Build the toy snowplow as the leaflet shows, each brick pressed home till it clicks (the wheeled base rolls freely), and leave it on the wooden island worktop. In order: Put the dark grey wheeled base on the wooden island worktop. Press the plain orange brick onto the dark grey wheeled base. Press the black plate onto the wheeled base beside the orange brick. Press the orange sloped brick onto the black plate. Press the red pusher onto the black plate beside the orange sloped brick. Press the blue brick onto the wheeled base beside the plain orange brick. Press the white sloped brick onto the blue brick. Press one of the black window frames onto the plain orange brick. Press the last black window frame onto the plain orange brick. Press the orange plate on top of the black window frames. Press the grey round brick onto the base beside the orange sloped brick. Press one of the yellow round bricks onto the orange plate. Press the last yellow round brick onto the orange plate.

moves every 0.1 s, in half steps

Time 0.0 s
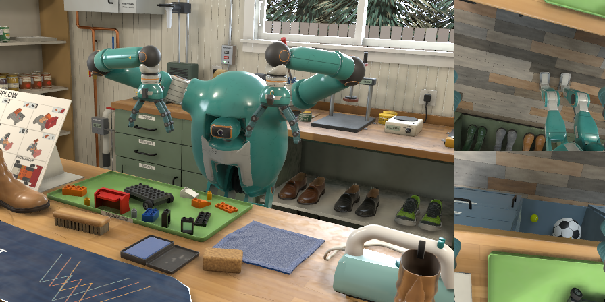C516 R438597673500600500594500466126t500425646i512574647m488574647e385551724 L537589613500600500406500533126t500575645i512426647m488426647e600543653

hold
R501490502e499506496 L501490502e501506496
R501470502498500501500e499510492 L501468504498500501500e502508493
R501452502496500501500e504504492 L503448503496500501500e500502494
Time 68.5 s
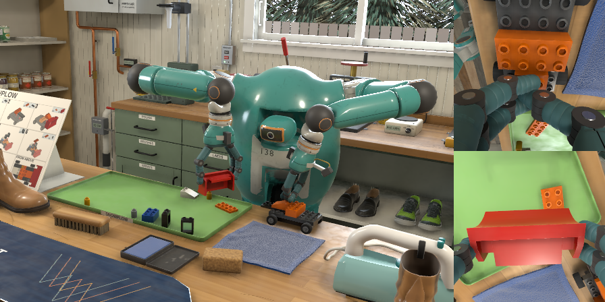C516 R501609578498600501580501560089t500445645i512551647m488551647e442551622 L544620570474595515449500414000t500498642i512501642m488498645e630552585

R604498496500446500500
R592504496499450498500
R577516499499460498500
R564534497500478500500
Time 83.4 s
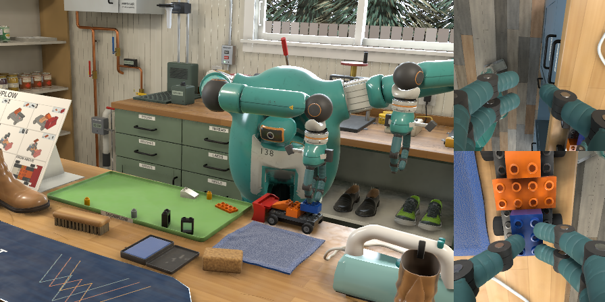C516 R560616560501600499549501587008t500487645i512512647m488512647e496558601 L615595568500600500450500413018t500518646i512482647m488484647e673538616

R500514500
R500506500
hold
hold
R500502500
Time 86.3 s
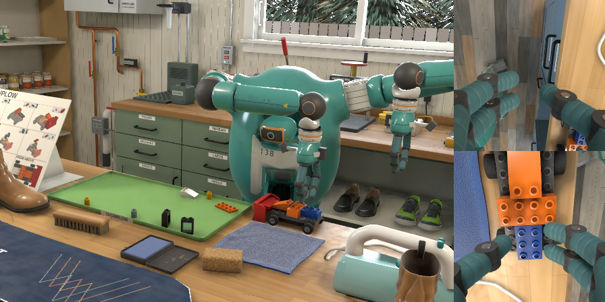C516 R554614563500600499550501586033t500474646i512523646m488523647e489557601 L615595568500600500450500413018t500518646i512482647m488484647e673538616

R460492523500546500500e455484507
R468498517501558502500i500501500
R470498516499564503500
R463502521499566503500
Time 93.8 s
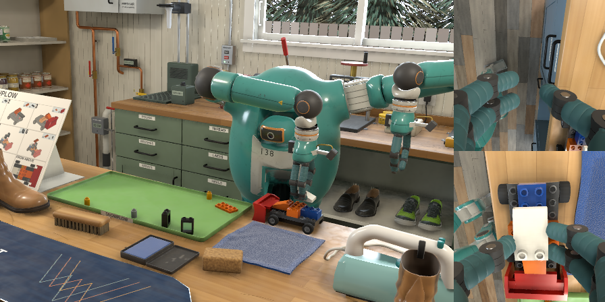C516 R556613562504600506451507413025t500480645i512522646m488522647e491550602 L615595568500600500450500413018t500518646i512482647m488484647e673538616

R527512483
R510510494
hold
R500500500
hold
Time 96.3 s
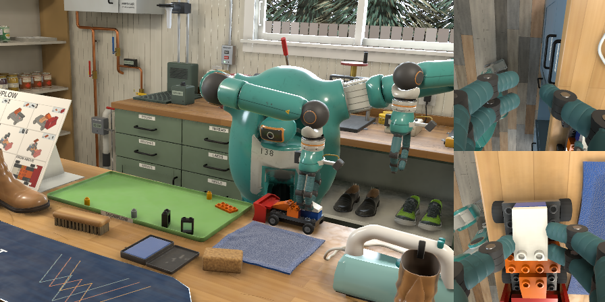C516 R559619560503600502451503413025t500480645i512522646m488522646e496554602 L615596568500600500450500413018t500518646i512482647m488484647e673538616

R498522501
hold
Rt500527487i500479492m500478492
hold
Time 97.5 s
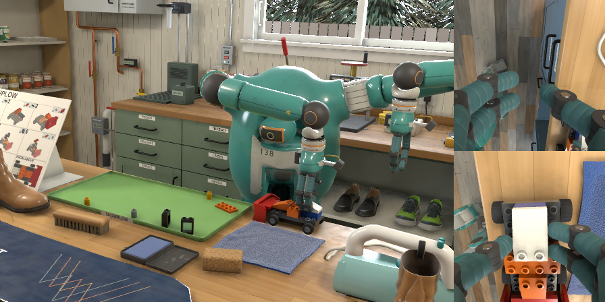C516 R559620560502600503451504413031t500476645i512525646m488525647e497554602 L614595568500600500450500413018t500518646i512482647m488484647e673538616

R500490500t500497500
R497474499t500503500i500496500m500495500
R479460497i500495500m500495500
R456454494500502500500e465468505
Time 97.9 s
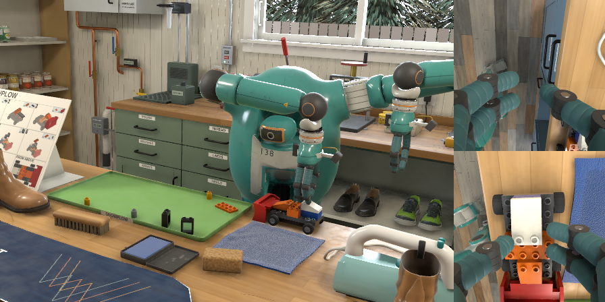C516 R556613560502600503451504413028t500478645i512523646m488523647e495551602 L615595568500600500450500413018t500518646i512482647m488484647e673538616

R431468492500518500500i500498500
R412488487501536502500t500509497i500493498m500493498
R393500484499548503500t500502500i500498500m500498500
R383502484499552503500t500507498i500494498m500493498e411490520
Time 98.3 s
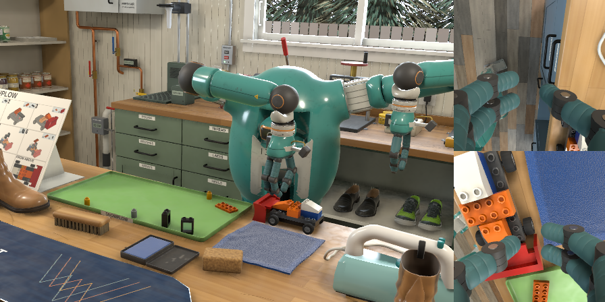C516 R535610557502600501428502430019t500483644i512519646m488519646e480547604 L615595568500600500450500413018t500518646i512482647m488484647e673538616

R376504483500550500500t500495502i500502501m500502501e414490525
R374504484501548502500
R376502483499546503500
R376508483499546503500
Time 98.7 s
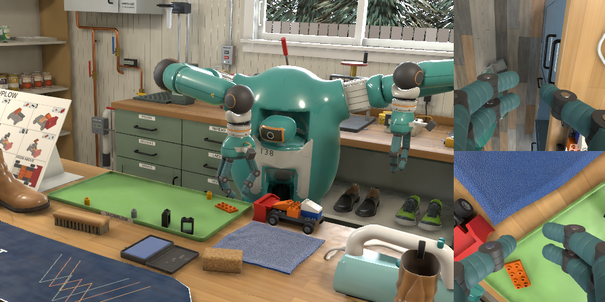C516 R507611553502600500408502461024t500479645i512520646m488520647e462546611 L615595568500600500450500413018t500518646i512482647m488484647e673538617

R374506480499546503500
R378506482501546502500e452500528
R386504484501552502500e461498524
R396504485499556503500e470502519
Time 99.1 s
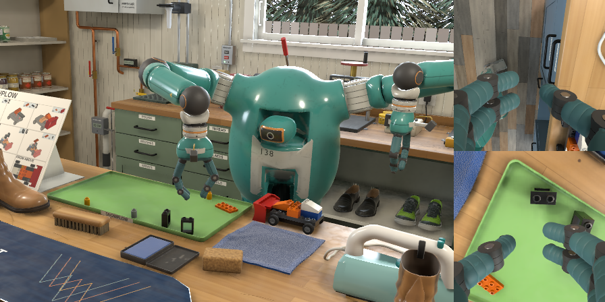C516 R481611550501600500400501498025t500478646i512520646m488520647e450547617 L614595568500600500450500413018t500518646i512482647m488484647e673538616

R412508487499540503500e478506514
R423510490501522502500
R448510493
R468510494
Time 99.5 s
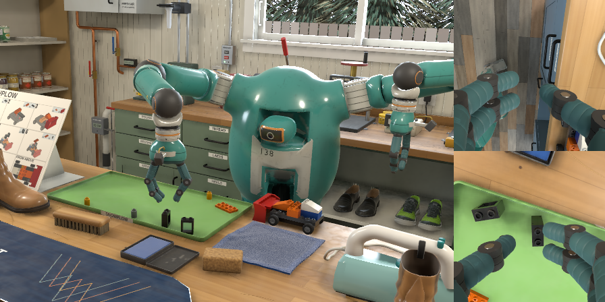C516 R466613548500600500401500514025t500478646i512520646m488520647e446548619 L614595568500600500450500413018t500518646i512482647m488484647e673538616

R485506498498500501500
hold
R502500499
hold
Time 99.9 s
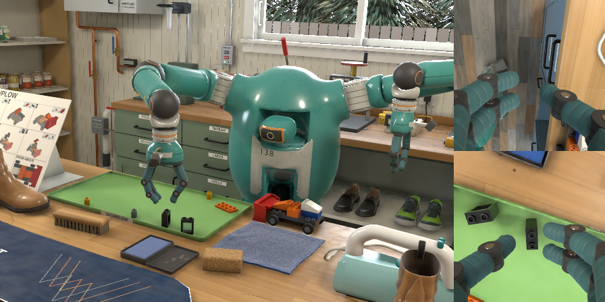C516 R465614548500600500401500514025t500478646i512520646m488520647e445549620 L615595568500600500450500413018t500518646i512482647m488484647e673538616

R500502500
R500506507
R501512516
R502524522
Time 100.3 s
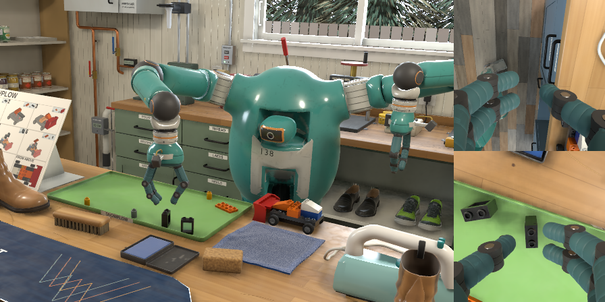C516 R465616550500600500401500514025t500478646i512520646m488520647e444549621 L615595568500600500450500413018t500518646i512482647m488484647e673538616

R500534523
R501540516
R499534506
R500526500
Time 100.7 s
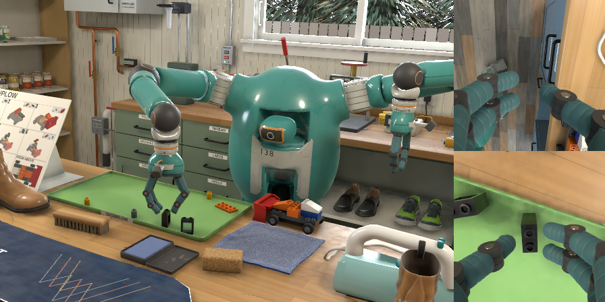C516 R465624552500600500401500514025t500478646i512520646m488520647e441552623 L614595568500600500450500413018t500518646i512482647m488484647e673538616

R500518500
R500510500
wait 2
Rt500504500i500496500m500496500
Rt500505500m500495500
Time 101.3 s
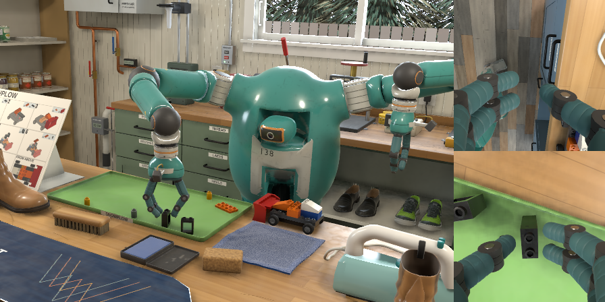C516 R465626552500600500401500514024t500479646i512520646m488520647e441553622 L615595568500600500450500413018t500518646i512482647m488484647e673538616

Rt500505500i500495500m500495500
Rt500505500i500495500m500495500
Rt500505500i500495500m500495500
Rt500505500i500495500m500495500
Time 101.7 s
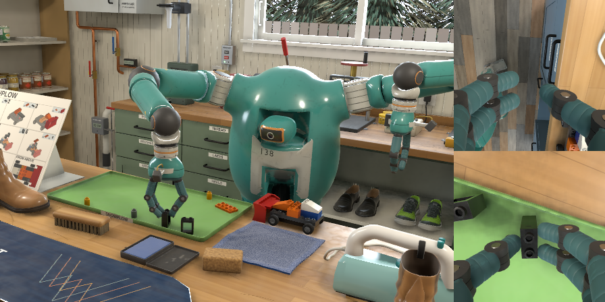C516 R465625552500600500401500514013t500485646i512515647m488514647e441553622 L615595568500600500450500413018t500518646i512482647m488484647e673538616

Rt500504498i500497499m500497499
Rt500512494i500492496m500491496
Rt500519490i500486493m500485493
Rt500521490i500484493m500484493
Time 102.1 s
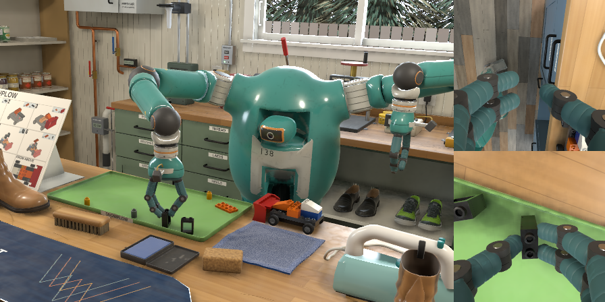C516 R465626552500600500401500514010t500486645i512514646m488513647e441553622 L615595568500600500450500413018t500518646i512482647m488484647e673538616

Rm500484493
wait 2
R500488500
R503474501
R514452500e507470500
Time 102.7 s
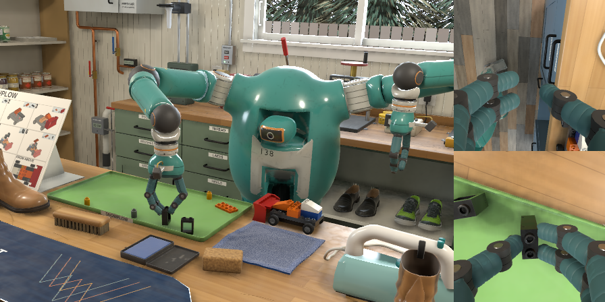C516 R465623552500600500401500514010t500487645i512514646m488513647e441552623 L614595568500600500450500413018t500518646i512482647m488484647e673538616

R530438502500498500500
R554442504501488502500
R575460507503474501500
R590472507500458500500
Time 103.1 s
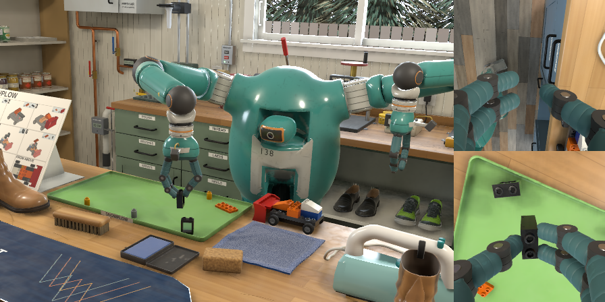C516 R477611553500600500400500504010t500487645i512514646m488513647e445546621 L615595568500600500450500413018t500518646i512482647m488484647e673538616

R599480507500446500500
R607488508501444502500e551490468
R617490509501448502500e559488465
R621490509500450500500e563492465
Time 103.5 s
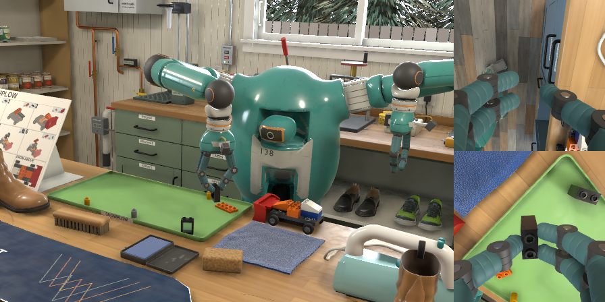C516 R500607555498600500407498464010t500487645i512514646m488513647e456543614 L614595568500600500450500413018t500518646i512482647m488484647e673538616

R621494509500450500500e570500465
R617488509500450500500e575498469
R617490509500448500500e579498472
R602496509500444500500
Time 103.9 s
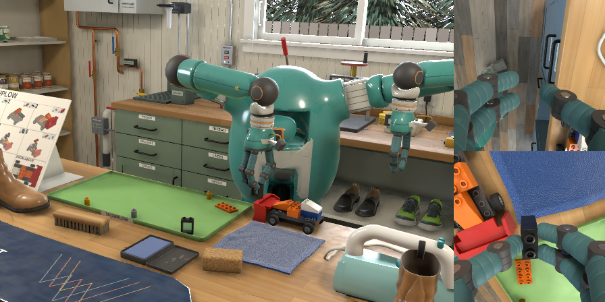C516 R527606557498600500428498431010t500487645i512514646m488513647e473543607 L614596568500600500450500413018t500518646i512482647m488484647e673538616

R586494505497444499500
R576496504497460499500
R567502505500482500500
R550506504500494500500
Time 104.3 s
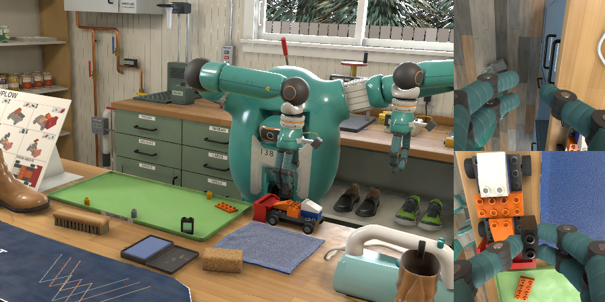C516 R544605558497600498452497413010t500487645i512514646m488513647e486544604 L614595568500600500450500413018t500518646i512482647m488484647e673538616

R530508502t500519491m500483493
R513506501
hold
hold
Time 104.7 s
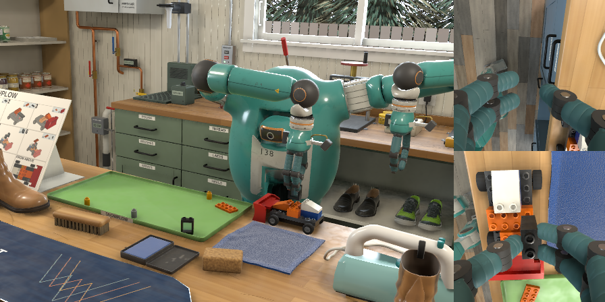C516 R548606559497600498452497412010t500487645i512514646m488513647e489545603 L614595568500600500450500413018t500518646i512482647m488484647e673538616

hold
hold
R500506500498500501500
R500514500
R501522502499500503500
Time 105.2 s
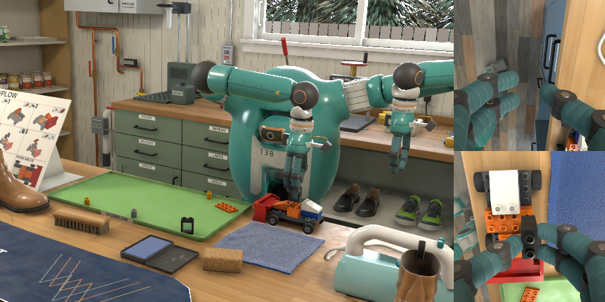C516 R548608559497600497452496412010t500487645i512514646m488513647e489546603 L614595568500600500450500413018t500518646i512482647m488484647e673538616

R501526502
R501520502
R500512500
hold
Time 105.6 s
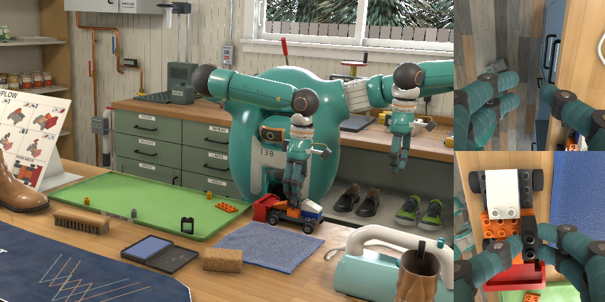C516 R548612559496600497452496412010t500487645i512514646m488513647e489548603 L614595568500600500450500413018t500518646i512482647m488484647e673538616

R502502499
hold
hold
R501502502500498500500e501492502
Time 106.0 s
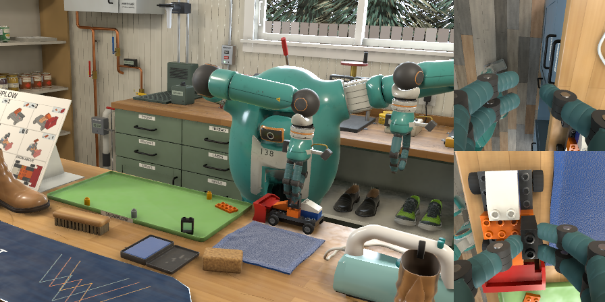C516 R549613559496600497452496412010t500487645i512514646m488513647e490548603 L615595568500600500450500413018t500518646i512482647m488484647e673538616

R501504502
R500502500498498501500
R500502500
R500504500
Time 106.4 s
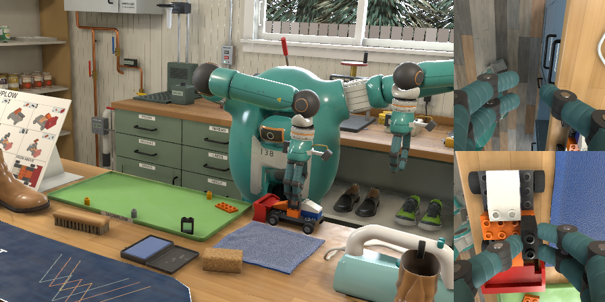C516 R549613559495600496453495412010t500487645i512514646m488513647e490547603 L614595568500600500450500413018t500518646i512482647m488484647e673538616

R500504500
hold
hold
R500506500
R500510500
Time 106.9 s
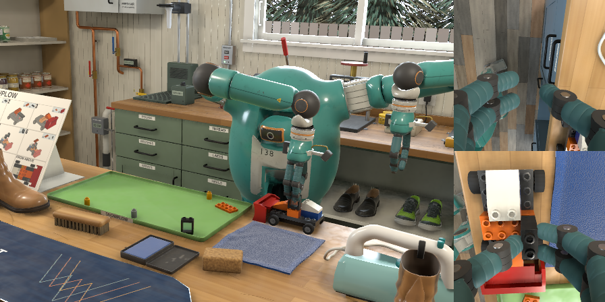C516 R549613559495600496453495412010t500487645i512514646m488513646e490548603 L615595568500600500450500413018t500518646i512482647m488484647e673538616

R500514500
R500514500m500483492
hold
hold
R500506500t500514494i500488496m500487495
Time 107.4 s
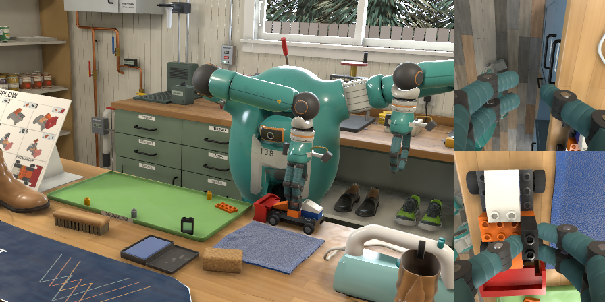C516 R549614559496600496453495412009t500487645i512514646m488513646e490548603 L615596568500600500450500413018t500518646i512482647m488484647e673538616

R500500500t500505499i500496499m500495499
Rt500499500i500501500m500501500
Rt500498500i500502500m500502500
Rt500497500i500503500m500503500
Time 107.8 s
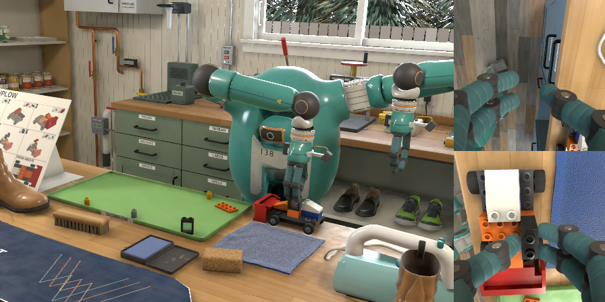C516 R549614559495600497453495412013t500485645i512515646m488515647e490548603 L614595568500600500450500413018t500518646i512482647m488484647e673538616

R500500500t500496500i500504500m500504500
R500488500
R497476499t500497500m500504500
R482464495t500498500i500502500
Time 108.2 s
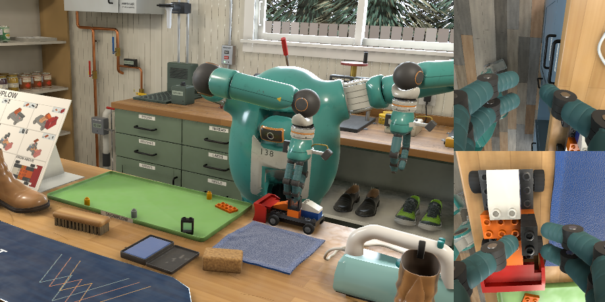C516 R549612559495600496453495412021t500481645i512519646m488518647e490547603 L615595568500600500450500413018t500518646i512482647m488484647e673538616

R462460488500498500500t500498500
R429476481502488499500
R400494476503476498500
R388508471502472496500e422508516
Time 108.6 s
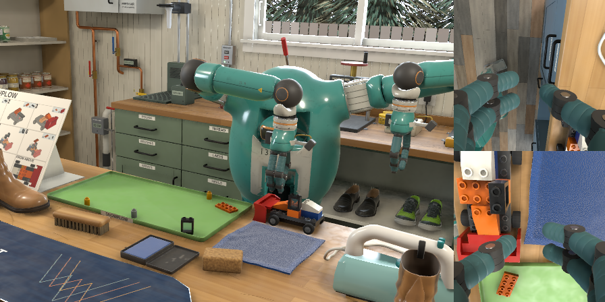C516 R534606555497600497462496408024t500479645i512520646m488520647e479546605 L615595568500600500450500413018t500518646i512482647m488484647e673538616

R384510469501474497500e427508520
R388512472502476499500e436512519
R388514471502474499500e442516517
R386514470503470498500e451518516
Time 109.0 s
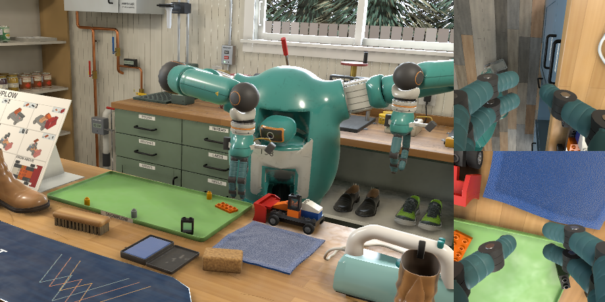C516 R509609549499600498481498402024t500479645i512520646m488520647e464548609 L615596568500600500450500413018t500518646i512482647m488484647e673538616

R391512469503468498500
R404514475502476499500
R424514481500488500500
R449514487
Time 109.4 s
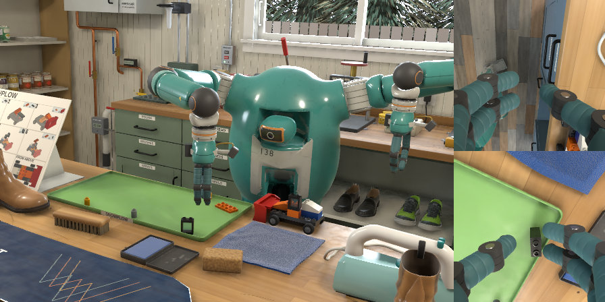C516 R487612543501600500498500400024t500479645i512520646m488520647e457552612 L614595568500600500450500413018t500518646i512482647m488484647e673538616

R471512492
R488508496
hold
R500500500500498500500
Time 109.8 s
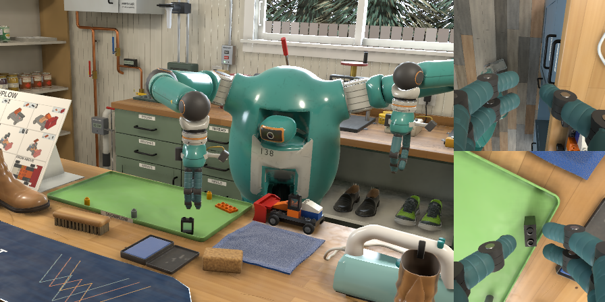C516 R484613542500600500498500400024t500479645i512520646m488520647e456553612 L615595568500600500450500413018t500518646i512482647m488484647e673538616

R500500500
hold
hold
R496506500
R488514500
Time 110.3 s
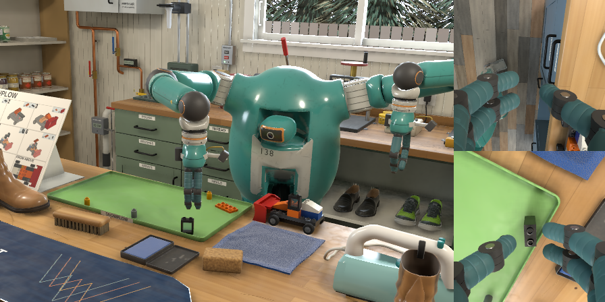C516 R483614542500600500499500400024t500479645i512520646m488520647e456554612 L615595568500600500450500413018t500518646i512482647m488484647e673538616

R481528500
R481540500
R488542500
R497534499
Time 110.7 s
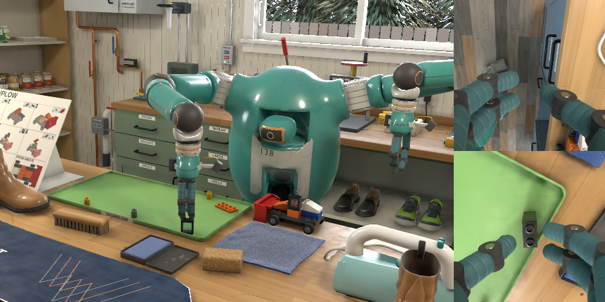C516 R480621542500600500499500400024t500479645i512520646m488520647e454558613 L614595568500600500450500413018t500518646i512482647m488484647e673538616

R500526500e502506499
R500516500
R500508500
R500504500
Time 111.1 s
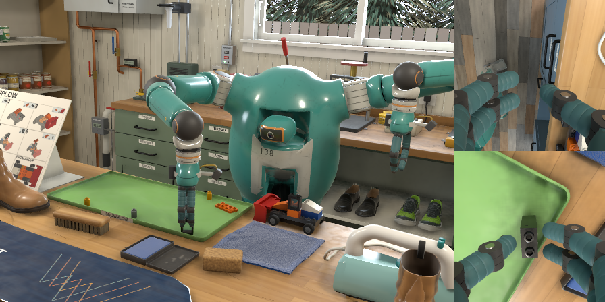C516 R480625542500600500499500400024t500479645i512520646m488520647e454559612 L615595568500600500450500413018t500518646i512482647m488484647e673538616

hold
Rt500504500i500496500m500496500
Rt500505500m500495500
Ri500496500m500495500
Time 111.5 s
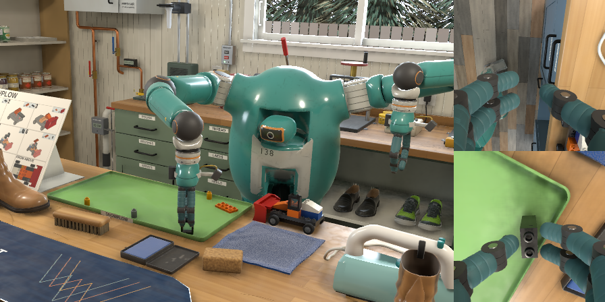C516 R480625542500600500499500400018t500482645i512517646m488517647e454559612 L615595568500600500450500413018t500518646i512482647m488484647e673538616

Rt500505500i500495500m500495500
Rt500505500m500495500
Rt500505500i500495500m500495500
Rt500504499i500497499m500497499
Rt500511495i500491497m500491496
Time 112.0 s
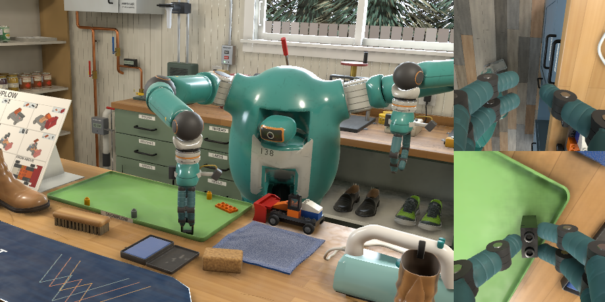C516 R480625542500600500499500400012t500485646i512515647m488514647e454559612 L615595568500600500450500413018t500518646i512482647m488484647e673538616

Rt500519490i500486494m500485493
Rt500521489i500484493m500484492
Rt500521490i500483493m500482493
Rt500520490
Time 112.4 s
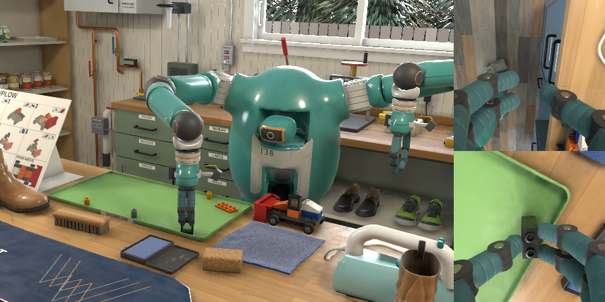C516 R480625542500600500499500400010t500487645i512514647m488514647e454559612 L614595568500600500450500413018t500518646i512482647m488484647e673538616

hold
Rm500482492
hold
R500498500
R500488500
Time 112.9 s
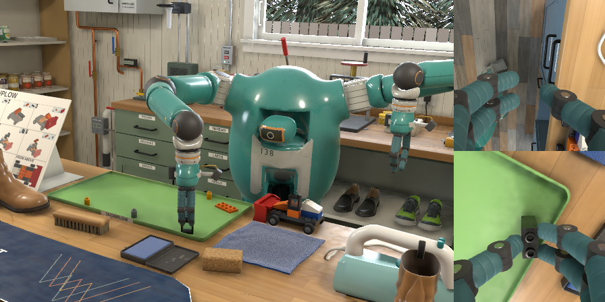C516 R480625542500600500499500400010t500487645i512514647m488513647e454559612 L614595568500600500450500413018t500518646i512482647m488484647e673538616

R503474501
R512452504
R528436511500502500500
R560434521498508501500
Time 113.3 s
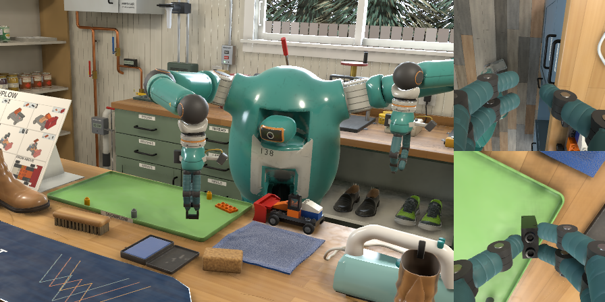C516 R484614544500600500497500400010t500487645i512514647m488513647e454554613 L614595568500600500450500413018t500518646i512482647m488484647e673538616

R588444532498516501500e515460498
R604458538500522500500e524464492
R608472541500524500500e531472490
R611476541500524500500
